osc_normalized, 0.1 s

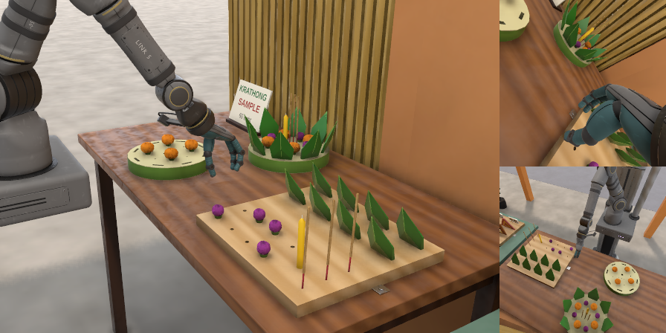R 463 -122 74, 4 -15 -99, 99 15 2, 46, tips 13 10 104, 18 68 105, 4 68 106. Base. Camera -55 -1094 507, 48 80 -36, 86 -51 0

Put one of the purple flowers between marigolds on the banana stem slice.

[0.007, -0.165, -0.015, -0.005, 0.005, -0.101, -0.15, 0.000, 0.000, 0.000, 0.000, 0.000, 0.000, 0.000, 0.000, 0.000, 0.000, 0.000, 0.000]
